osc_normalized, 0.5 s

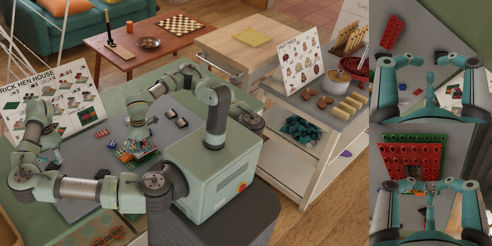R 397 11 908, 0 -1 -100, -86 50 -1, 22, tips 0 -20 133, 17 9 132, -16 9 133. L 532 317 950, 0 0 -100, 43 90 0, 32, tips 0 24 132, 21 -12 132, -20 -12 132. Base. Camera -456 632 1965, 53 -54 -65, -68 -73 6

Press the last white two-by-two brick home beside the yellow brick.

[-0.004, 0.002, 0.043, 0.000, 0.000, 0.000, 0.62, 0.000, -0.078, 0.040, 0.101, 0.055, 0.062, -0.109, 0.063, 0.074, 0.000, 0.000, 0.000, 0.000, 0.000, 0.000, 0.55, 0.000, 0.000, 0.000, 0.000, 0.000, 0.000, 0.000, 0.000, 0.000, 0.000, 0.000, 0.000]
